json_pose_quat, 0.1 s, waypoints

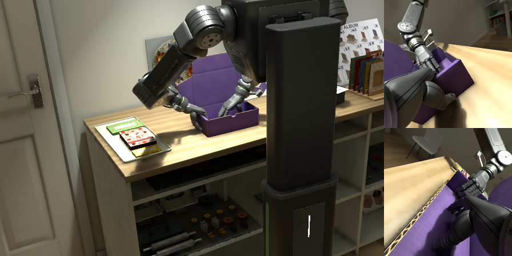R 454 -44 854, 1 1 -100, -3 100 1, 73, tips 12 -3 105, 18 82 106, 3 83 105, -10 83 102, -23 83 89. L 447 98 860, -14 -14 -98, 2 99 -14, 3, tips 17 -34 103, 18 -50 105, 3 -49 105, -10 -49 101, -23 -49 92. Base. Camera -1139 696 1597, 87 -30 -40, -36 -93 -7
{"right": {"position": [0.454, -0.044, 0.854], "rotation": [0.005, -0.013, 1.000, 0.004], "gripper": 0.073, "thumb": [0.012, -0.003, 0.105], "index": [0.018, 0.082, 0.106], "middle": [0.003, 0.083, 0.105], "ring": [-0.010, 0.083, 0.102], "little": [-0.023, 0.083, 0.089]}, "left": {"position": [0.447, 0.098, 0.860], "rotation": [0.072, -0.013, -0.995, 0.071], "gripper": 0.003, "thumb": [0.017, -0.034, 0.103], "index": [0.018, -0.050, 0.105], "middle": [0.003, -0.049, 0.105], "ring": [-0.010, -0.049, 0.101], "little": [-0.023, -0.049, 0.092]}, "base": [0.000, 0.000, 0.000]}

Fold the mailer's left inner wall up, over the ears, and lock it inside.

{"right": {"position": [0.453, -0.044, 0.852], "rotation": [0.003, -0.013, 1.000, 0.004], "gripper": 0.072, "thumb": [0.013, -0.003, 0.105], "middle": [0.003, 0.082, 0.106], "little": [-0.023, 0.084, 0.088]}, "left": {"position": [0.448, 0.097, 0.860], "rotation": [0.073, -0.009, -0.995, 0.072], "gripper": 0.001, "thumb": [0.018, -0.052, 0.095], "index": [0.017, -0.039, 0.101], "middle": [0.004, -0.043, 0.103], "ring": [-0.010, -0.047, 0.100], "little": [-0.023, -0.047, 0.091]}}
